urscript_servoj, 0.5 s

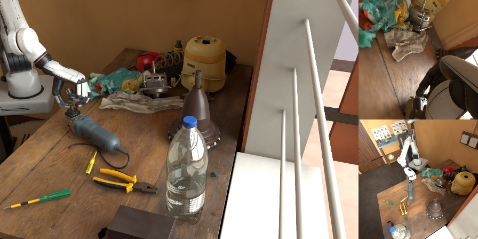R joints 68 6 102 24 61 -116, 378 -485 827, 2 -30 -95, 99 11 -1, 0, tips 25 53 155, 26 80 157, 9 61 100, -14 57 92, -30 56 82. Torso joints 239. Base. Camera 589 -1586 1511, 14 81 -56, 99 -15 3
servoj([1.1825, 0.1068, 1.7856, 0.4135, 1.0597, -2.0277])
rq_move(255)
set_thumb([0.025, 0.053, 0.155])
set_index([0.026, 0.080, 0.157])
set_middle([0.009, 0.061, 0.100])
set_ring([-0.014, 0.057, 0.092])
set_little([-0.030, 0.056, 0.082])
set_torso([0.239])
set_base([0.000, 0.000, 0.0000])

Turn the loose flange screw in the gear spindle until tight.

servoj([1.2054, 0.1615, 1.7222, 0.3938, 1.2001, -2.1849])
set_thumb([0.025, 0.054, 0.155])
set_index([0.026, 0.079, 0.157])
set_middle([0.009, 0.062, 0.105])
set_ring([-0.014, 0.057, 0.093])
set_little([-0.030, 0.056, 0.084])
